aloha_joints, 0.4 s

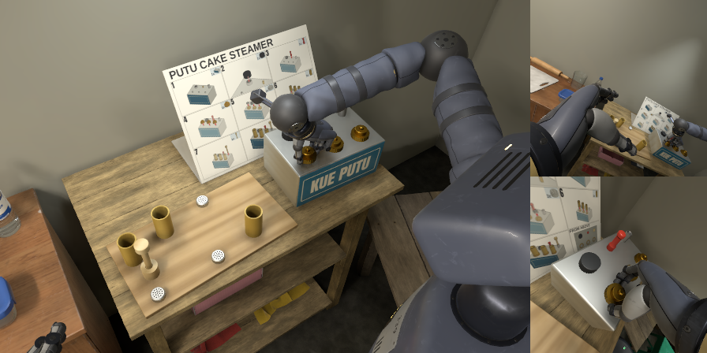R joints 114 50 -119 111 84 -108 153, 469 -331 135, 1 0 -100, -12 -99 0, 38, tips 14 19 124, 24 73 125, 6 72 125, -10 43 56, -22 41 51. L joints 28 42 49 133 100 -97 74, 349 292 400, 22 -92 -32, -97 -18 -15, 96, tips 15 12 123, 21 -106 124, 4 -106 125, -13 -107 122, -28 -104 102. Torso joints 622. Camera 133 315 859, 38 -54 -75, -80 -59 2
[0.490, 0.741, 0.847, 2.328, 1.750, -1.685, 1.283, 1.00, 0.015, 0.012, 0.123, 0.021, -0.106, 0.124, 0.004, -0.106, 0.125, -0.013, -0.107, 0.122, -0.028, -0.104, 0.102, 1.988, 0.866, -2.076, 1.940, 1.465, -1.885, 2.671, 0.40, 0.014, 0.019, 0.124, 0.024, 0.073, 0.125, 0.006, 0.072, 0.125, -0.010, 0.043, 0.056, -0.022, 0.041, 0.051, 0.622]

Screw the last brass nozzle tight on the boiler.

[0.487, 0.737, 0.848, 2.327, 1.749, -1.686, 1.279, 1.00, 0.015, 0.012, 0.123, 0.021, -0.106, 0.124, 0.004, -0.106, 0.125, -0.013, -0.107, 0.122, -0.028, -0.104, 0.102, 1.997, 0.825, -2.105, 1.871, 1.555, -1.893, 2.756, 0.47, 0.015, 0.015, 0.124, 0.024, 0.077, 0.125, 0.006, 0.077, 0.126, -0.010, 0.043, 0.056, -0.021, 0.041, 0.051, 0.623]
